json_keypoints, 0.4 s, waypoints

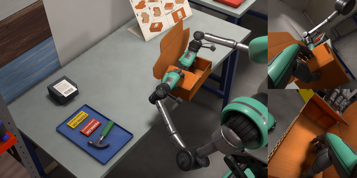R 598 -135 797, 1 2 -100, -9 100 2, 84, tips 17 -18 121, 22 94 127, 4 67 125, -12 68 121, -28 75 109. L 533 16 882, 15 -63 -76, -18 74 -65, 55, tips 15 -12 124, 21 -82 125, 4 -81 125, -13 -83 122, -28 -85 110. Base. Camera -291 1026 2140, 54 -46 -70, -70 -72 -6
{"right": {"points": [597.0, -136.9, 916.5, 602.4, -186.5, 795.8, 593.5, -83.3, 797.4], "thumb": [16.9, -18.2, 120.6], "index": [21.6, 93.6, 127.3], "middle": [3.5, 67.0, 125.0], "ring": [-12.1, 68.3, 121.4], "little": [-27.5, 75.1, 108.9]}, "left": {"points": [514.5, 92.5, 972.5, 526.2, 43.9, 857.2, 539.9, -11.1, 906.0], "thumb": [15.1, -11.6, 124.5], "index": [20.8, -81.5, 125.0], "middle": [4.3, -81.5, 124.7], "ring": [-12.5, -83.2, 121.6], "little": [-27.7, -84.5, 109.5]}, "base": [0.0, 0.0, 0.000]}

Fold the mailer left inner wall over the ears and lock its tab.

{"right": {"points": [597.5, -134.5, 901.2, 601.9, -189.8, 782.1, 593.0, -83.3, 780.3], "thumb": [17.2, -17.7, 120.9], "index": [21.9, 93.1, 127.6], "middle": [4.3, 74.2, 128.9], "ring": [-12.3, 68.6, 121.9], "little": [-27.6, 75.1, 108.9]}, "left": {"points": [525.6, 54.7, 963.5, 528.9, 37.8, 838.8, 544.4, -29.5, 871.8], "thumb": [14.5, -11.6, 124.2], "index": [20.8, -81.9, 125.0], "middle": [4.3, -83.1, 125.5], "ring": [-12.5, -83.0, 121.6], "little": [-27.7, -84.6, 109.5]}}
